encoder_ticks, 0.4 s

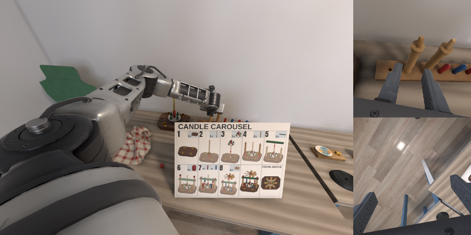R joints 159 62 -117 108 -50 114 -133, 300 -300 487, 0 0 -100, 0 100 0, 110. L joints 87 49 -110 77 43 -51 -96, 633 401 150, 62 35 -70, 49 -87 0, 30. Torso joints 472. Base. Head 50 37. Camera 95 67 559, 51 61 -60, 77 -64 0
3859,2758,713,3279,1483,3346,535,110,3035,2604,793,2922,2541,1465,959,30,472,0,0,2048,2621,2472

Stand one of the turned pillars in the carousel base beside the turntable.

3859,2758,713,3279,1483,3347,535,110,2995,2553,796,2803,2562,1528,927,30,472,0,0,2048,2620,2471
